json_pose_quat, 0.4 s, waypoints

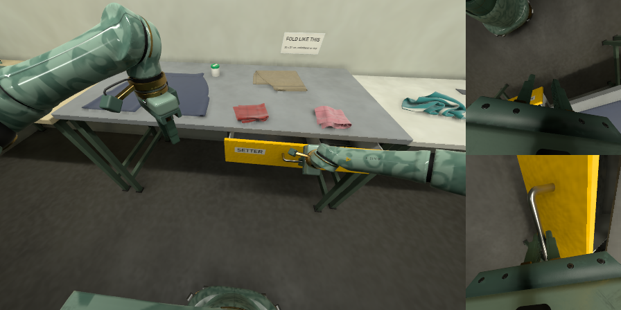R 640 -250 744, 57 0 -82, 82 0 57, 12. L 483 205 998, -1 -1 -100, 63 77 -2, 34. Base. Head 6 49. Camera 186 7 1276, 66 7 -75, 10 -100 0
{"right": {"position": [0.640, -0.250, 0.744], "rotation": [0.211, 0.676, 0.673, 0.214], "gripper": 0.012}, "left": {"position": [0.483, 0.205, 0.998], "rotation": [0.003, -0.336, -0.942, 0.008], "gripper": 0.034}, "base": [0.000, 0.000, 0.000], "head": [0.098, 0.849]}

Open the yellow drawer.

{"right": {"position": [0.480, -0.250, 0.744], "rotation": [0.110, 0.699, 0.698, 0.112], "gripper": 0.000}, "left": {"position": [0.482, 0.205, 0.998], "rotation": [0.002, -0.335, -0.942, 0.008]}}
